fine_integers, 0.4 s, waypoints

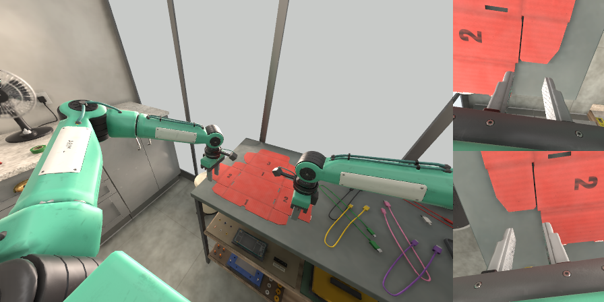R 537 -41 58, -1 -4 -100, 100 -4 -1, 36. L 570 318 58, -1 5 -100, -99 14 1, 38. Base. Camera 135 40 547, 74 36 -57, 44 -90 0
53666,-4146,5778,22519,21587,-556,3615,56964,31810,5796,-20374,23561,596,3837,0,0,0

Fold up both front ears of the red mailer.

52655,-4625,832,22191,21855,-727,1395,56134,32714,959,-20090,23672,717,1417,-5,-15,3
